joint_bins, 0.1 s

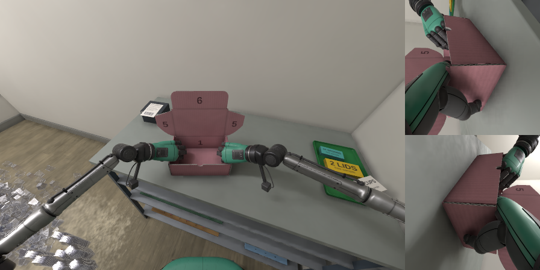R joints 39 53 -61 106 69 -26 -71, 502 -96 31, 68 10 -73, -9 99 5, 4, tips 15 32 125, 23 51 126, 4 52 124, -13 51 122, -28 52 109. L joints 20 43 -33 105 69 -41 -84, 506 120 31, 66 -8 -74, 7 100 -5, 21, tips 15 -31 124, 21 -66 125, 4 -68 125, -12 -70 121, -28 -66 109. Torso joints 295. Base. Head 0 40. Camera 112 0 533, 71 0 -70, 1 -100 0

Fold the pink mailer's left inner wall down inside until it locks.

128 128 128 128 128 128 128 0 128 128 128 128 128 128 128 128 128 128 128 128 128 128 128 128 128 128 128 128 128 128 0 129 122 125 128 131 127 128 130 128 128 129 128 128 128 128 128 128 128 128 128 128
